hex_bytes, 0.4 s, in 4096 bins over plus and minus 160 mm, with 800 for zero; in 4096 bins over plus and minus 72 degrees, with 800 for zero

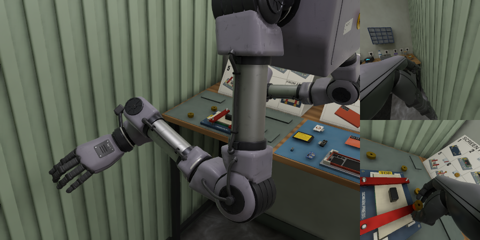R 264 716 1419, 0 100 0, -8 0 100, 32, tips 15 24 124, 23 71 125, 5 71 125, -11 40 66, -27 37 60. L -267 567 810, -58 78 22, 63 26 73, 96, tips 15 12 123, 26 -105 124, 5 -106 125, -16 -106 122, -40 -102 103. Base. Camera 1630, 0 47 88, 100 1 0

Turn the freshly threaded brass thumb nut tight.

800800800800800800F0580F8EF7BA7EC7807E38007837E080180E7E77FF8077EE800800800800800800000800800800800800800800800800800800800800800800800800800
